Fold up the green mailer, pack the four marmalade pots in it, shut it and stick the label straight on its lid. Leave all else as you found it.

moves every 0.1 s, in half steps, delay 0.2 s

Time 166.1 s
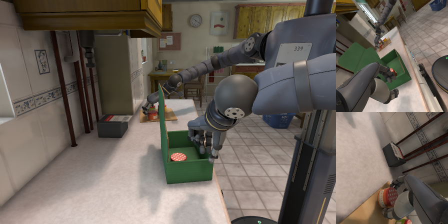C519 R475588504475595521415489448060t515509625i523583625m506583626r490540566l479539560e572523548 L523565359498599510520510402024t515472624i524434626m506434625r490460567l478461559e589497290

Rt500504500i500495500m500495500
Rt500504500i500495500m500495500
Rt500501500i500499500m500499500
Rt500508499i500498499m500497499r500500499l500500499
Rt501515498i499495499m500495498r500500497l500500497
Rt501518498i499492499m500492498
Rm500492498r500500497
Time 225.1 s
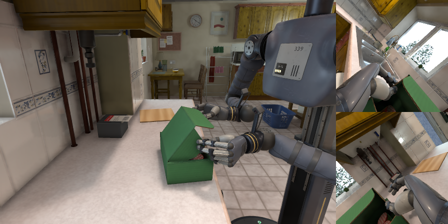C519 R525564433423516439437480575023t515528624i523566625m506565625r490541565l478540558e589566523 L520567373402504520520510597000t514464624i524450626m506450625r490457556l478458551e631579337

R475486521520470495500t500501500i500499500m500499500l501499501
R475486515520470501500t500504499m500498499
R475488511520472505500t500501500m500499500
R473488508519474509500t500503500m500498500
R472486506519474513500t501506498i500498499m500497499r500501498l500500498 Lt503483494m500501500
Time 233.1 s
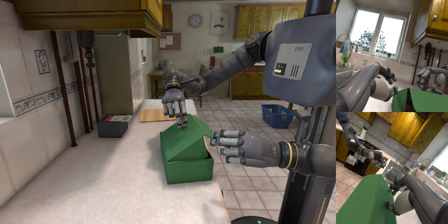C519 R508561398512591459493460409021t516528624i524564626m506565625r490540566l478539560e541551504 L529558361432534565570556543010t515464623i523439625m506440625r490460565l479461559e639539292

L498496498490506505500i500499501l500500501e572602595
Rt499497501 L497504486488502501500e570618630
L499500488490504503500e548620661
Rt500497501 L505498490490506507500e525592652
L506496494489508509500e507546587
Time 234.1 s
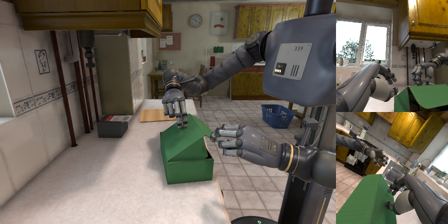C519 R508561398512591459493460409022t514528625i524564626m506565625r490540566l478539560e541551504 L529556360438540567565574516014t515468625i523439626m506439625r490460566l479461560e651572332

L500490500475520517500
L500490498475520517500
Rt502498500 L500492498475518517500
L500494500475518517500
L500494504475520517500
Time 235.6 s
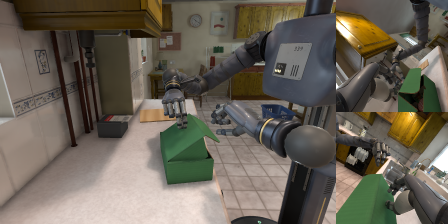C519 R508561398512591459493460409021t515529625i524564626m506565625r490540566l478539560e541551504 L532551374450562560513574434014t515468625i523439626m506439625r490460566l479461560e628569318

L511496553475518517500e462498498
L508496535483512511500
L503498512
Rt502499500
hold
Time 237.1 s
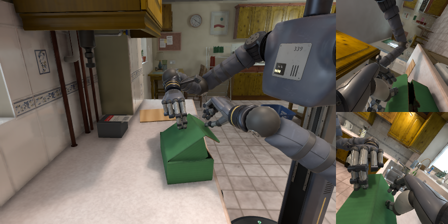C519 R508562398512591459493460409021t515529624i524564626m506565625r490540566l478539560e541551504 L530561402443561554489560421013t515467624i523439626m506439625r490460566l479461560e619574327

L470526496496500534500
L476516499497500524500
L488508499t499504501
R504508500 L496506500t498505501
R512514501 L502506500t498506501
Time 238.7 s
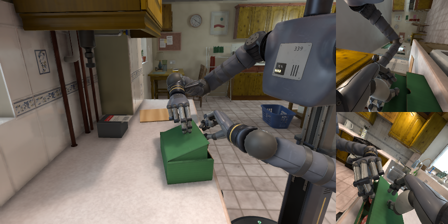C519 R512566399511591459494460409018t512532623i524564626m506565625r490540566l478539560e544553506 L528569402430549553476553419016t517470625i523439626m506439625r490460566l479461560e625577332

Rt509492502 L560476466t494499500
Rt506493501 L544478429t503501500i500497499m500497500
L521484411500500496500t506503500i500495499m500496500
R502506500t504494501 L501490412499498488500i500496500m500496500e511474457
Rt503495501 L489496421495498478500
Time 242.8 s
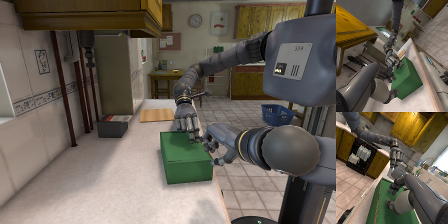C519 R519575399511591459493460409018t516531623i524564626m506565625r490540566l478539560e535530516 L525565357465584542511548413022t515472624i523435626m506434625r490460566l479461560e616555303

Rt499485503e481460491
Re483462489
Re483464487
Rt499484502e485470485
Re489478487
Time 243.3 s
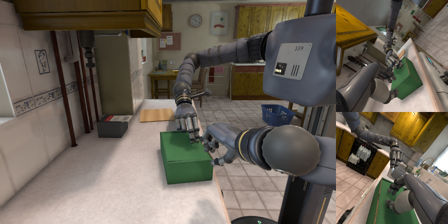C519 R519575399511591459493460409018t516532624i524564626m506565625r490540566l478539560e529516514 L525565357465584542511548413022t515472624i523435626m506434625r490460566l479461560e616555303

Rt499483502e491484487
Re491482487
Re493486490
Re494490492
Rt498482503e494490492
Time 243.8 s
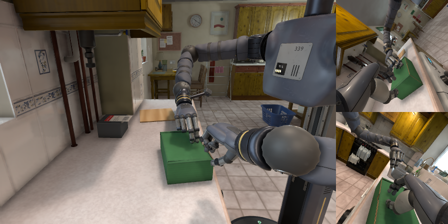C519 R519575399511591459493460409018t516531624i524564626m506565625r490540566l478539560e526508511 L525565357465584542511548413022t515472624i523435626m506434625r490460566l479461560e616555303

Re495494490
R500496500t498476502i500505500m500505500
R500458500t498474501
R498438506498510502500t499478500 L498500500
R495446512496524506500t501501500
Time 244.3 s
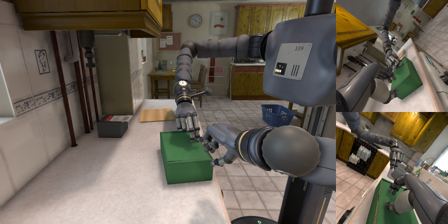C519 R519572399512591460493460408039t514514626i524568626m506568625r490540566l478539560e525501510 L525566356466584542511549413022t515472624i523435626m506434625r490460566l479461560e616555303

R493464522495532510500t501514500
R486474531495534512500t501516499
R478478539495534510500
R473482544495532510500
R469484552495532510500
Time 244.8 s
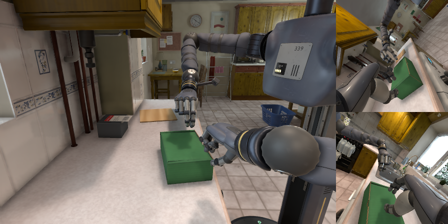C519 R515561406493589455472455415032t515523625i524569626m506570625r490540566l478539560e531493519 L525565357465584543511549413022t515472624i523435626m506434625r490460566l479461560e616555303

R467486556495534510500e541524555
R466490558495534512500e541532549
R464494558495534512500e538524542
R463494556495534510500e532518532
R465496554495534510500e528518528
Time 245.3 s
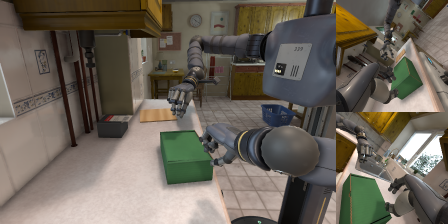C519 R505557421470585457452447430031t515524624i524569626m506570625r490540566l478539560e541498532 L525565357465584542511548413022t515472624i523435626m506434625r490460566l479461560e615555303

R467498550495534510500e521518521
R469502546495534510500e517518515
R471504546495534510500e511520509
R471504550495534512500e509514509
R469506552495534512500
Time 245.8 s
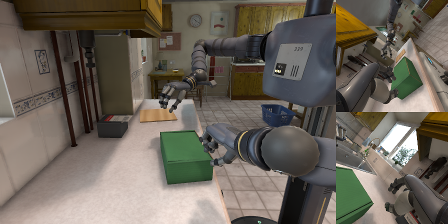C519 R495557435450580467437440451031t515524624i524569626m506570625r490540566l478539560e547503537 L525565357465584542511548413022t515472624i523435626m506434625r490460566l479461560e615555303

R469510552495534510500
R469512550495534510500
R467512550495534510500
R465512546495534510500
R463514542495534512500e477516479
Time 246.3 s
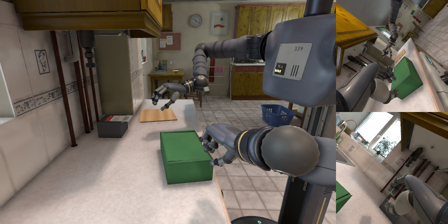C519 R486559450434573482431431476031t515524624i524569626m506570625r490540566l478539560e548507538 L525565357465584542511548413022t515472624i523435626m506434625r490460566l479461560e616555303

R460516534495534512500e468518468
R458520528495534510500e466524464
R457526519497530512500e464528460
R453534513499522514500e466530458
R449554507499514518500e469542452
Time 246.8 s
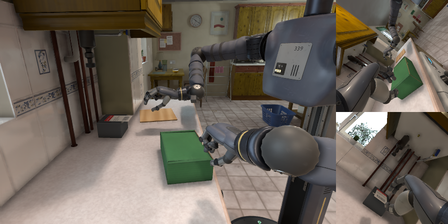C519 R474564460424565501435424500031t515524624i524569626m506570625r490540566l478539560e540513530 L525565357465584542511548413022t515472624i523435626m506434625r490460566l479461560e616555303

R446578503501506522500e471556444
R458570501501500518500
R480534501
hold
R504498500
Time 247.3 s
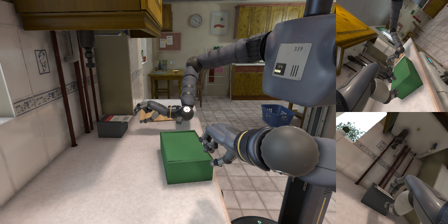C519 R462578461415553505447415503031t515524624i524569626m506570625r490540566l478539560e534524518 L524566356466584542511548413022t515472624i523435626m506434625r490460566l479461560e616555303

hold
hold
R472504502
R446504503
R444502503
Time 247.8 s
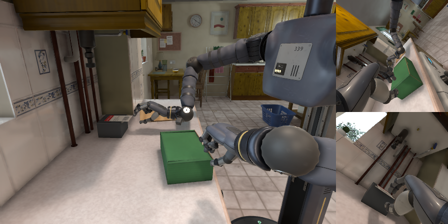C519 R460578461415553505447415503031t515524624i524569626m506570625r490540566l478539560e534524518 L525565357465584542511548413022t515472624i523435626m506434625r490460566l479461560e616555303

R456500503e489494485
R476500503
hold
hold
Rt500504500i500494500m500495500
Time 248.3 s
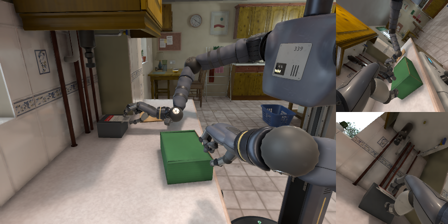C519 R451579462415553505447415503031t515524624i524569626m506570625r490540566l478539560e532524515 L525565356465584542511548413022t515472624i523435626m506434625r490460566l479461560e616555303

R500500500
Rt500505500i500493500m500495500
Rt500505500i500493500m500495500
Rt500505500i500493500m500495500
Rt500504500i500493500m500494500
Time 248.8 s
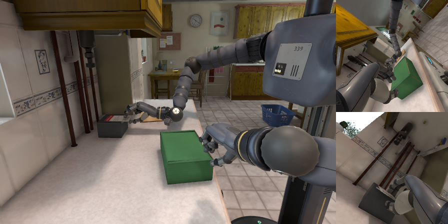C519 R451579462415553505447415503019t515529624i524561626m506564626r490540566l478539560e532524515 L525565357466584542511548413022t515472624i523435626m506434625r490460566l479461560e616555303

Rt500505500i500493500m500494500
Rt500505500i499498499m500494500
Rt500505500i499499499m500494500
Rt500505500m500494500
Rt500505500m500499499
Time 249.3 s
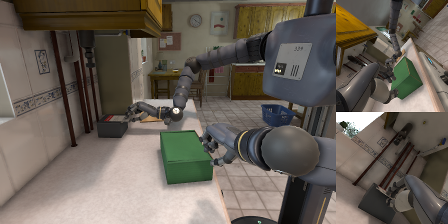C519 R451579462415553505447415503005t515536625i524556626m506556626r490540566l478539560e532524515 L525565357465584542511548413022t515472624i523435626m506434625r490460566l479461560e616555303

Rt500506499
Rt500505498i500497499m500494497
Rt501507497i499495498m499491497r500500498l501500498
Rt501508497i499494498m499490496r500500497
Ri499496499m499492497l501500497
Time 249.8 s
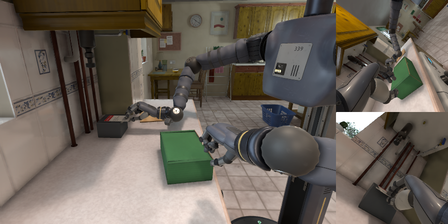C519 R451578462415553505447415503003t515538624i524555625m507556626r490540566l479539559e532524515 L525565357465584542511548413022t515472624i523435626m506434625r490460566l479461560e616555303

Ri499496499r500500497
Rt501509497m499492496r500500497l500500497
Rt501510497i499495498m499491496
R502504500t501511497r500500497l500501498 L500500500502498500500
R508500500i499494498l501501498 L502498500510490495500
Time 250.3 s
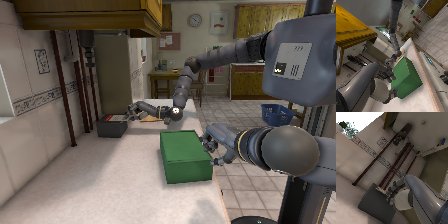C519 R451578462415552505448415503000t515540624i523554625m506555626r490540561l479539555e532524515 L525565356465584542511549413022t515472624i523435626m506434625r490460566l479461560e616555303

R518494499t501509497m500490496r500501497l501501498 L506496500519482487500e528514508
R528488498 L510494499525478485500
R538482496i498492497m500490495r500501498l500501498 L512494499525476485500
R542480499i498494497 L512494499525476485500
R538482498t501509497i499494498m499492496r499501498 L506496498525476485500
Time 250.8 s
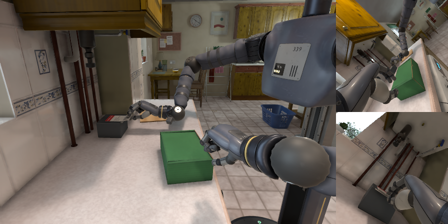C519 R455576462415553505447415503000t515541624i524553625m507553626r490541558l479541552e533523518 L526564357466579551530560426022t515472624i523435626m506434625r490460566l479461560e623558304

R536480498l499501499e507488514 L500498500525476483500
R536472498r500501499e507484516 L500500500523478483500
R544456499e511478523 L502500500523478485500
R550440499 L504498500525476485500
R552440497 L504498500525476485500
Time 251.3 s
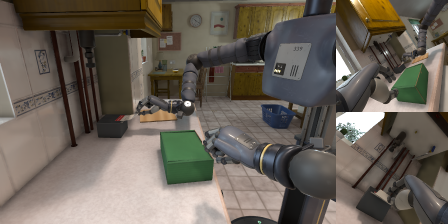C519 R466568461415553505447415503000t515541624i524553625m507552626r490542556l478542551e536519523 L527563357465571561553568450022t515472624i523435626m506434625r490460566l479461560e631560307

R551446493 L502500500521480487500
R547460487500496500500 L496500500511492491500
R547472477500492500500 L492502500496506496500
R548478463500490500500e494498494 L486502501486518501500
R549480451500488500500e483498481 L480500503480524503500
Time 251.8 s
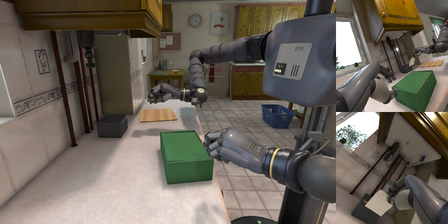C519 R481555458415553503447415502000t515541624i524552625m507552626r490542556l478542551e539515529 L527563357465567566565568466022t515472624i523435626m506434625r490460566l479461560e635560308

R546482441500488500500 L472500504476528505500
R546486435500490500500 L468502504476528505500
R544488431500490500500m499495498r499501500l501500500e477534457 L464502506476528505500
R542490430500490500500e479540453 L461502508476528505500
R540494432500490502500e485548453 L461502508476528505500
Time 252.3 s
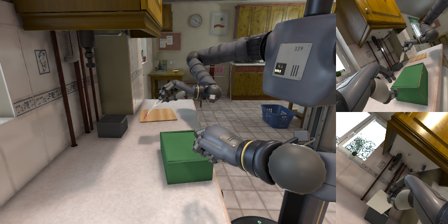C519 R494551441416553494447415496000t515541624i524552625m506552626r490542556l478542551e534519520 L519564358478579557550560437022t515472624i523435626m506434625r490460566l479461560e616557304

R538496432500490502500e493556453 L463502508478528505500
R534500434e499566450 L465502508478528505500
R532504436e504572442 L469502508476526505500
R532506434e510576438 L473502512472520500500
R530508434e516572435 L477502519468512496500
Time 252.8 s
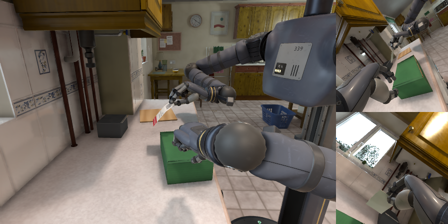C519 R504550423416553489447415493000t515541624i524552625m506552626r490543556l478542551e532535506 L510565360488589543528545415022t515472624i523435626m506434625r490460566l479461560e595551307

R526512431e522570433 L482500527464506492500
R524516429e530570434 L486500535464504492500
R522520429e538568434 L487500541464504492500
R520518433e540560440 L487502541466504492500
R513512459e526536464 L492500526478502495500
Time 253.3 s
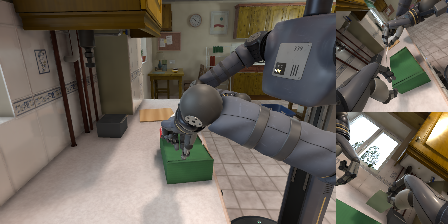C519 R511554404416553490447415493000t515541624i524552625m506552626r490543556l478542551e539555487 L505566366497599513523513403022t515472624i523435626m506434625r490460566l479461560e580543311

hold
L502500502
hold
R500500500 L500500500
hold
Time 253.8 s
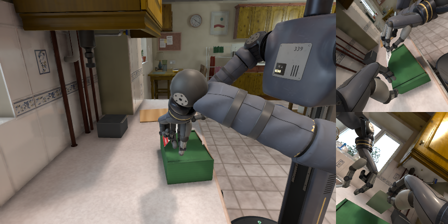C519 R512555398416553489448415493000t515541624i524552625m506552626r490543556l478542551e542560482 L505567369499600503522503402022t515472624i523435626m506434625r490460566l479461560e575541313

R502504500500498500500
R508512500502496500500e511510511
R514518503502494500500e523518517
R516522503502494500500e525520518
R518524503502496500500
R522526503
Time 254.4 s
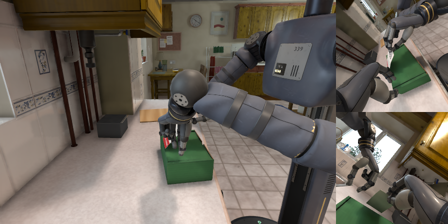C519 R514558398416553487448415490000t515541624i524552625m506552626r490543556l478542551e546563485 L504566369499600503522503402022t515472624i523435626m506434625r490460566l479461560e575541313

R524528503
R522530501
R520530501
R516532503
R514534503t500510497e529518510
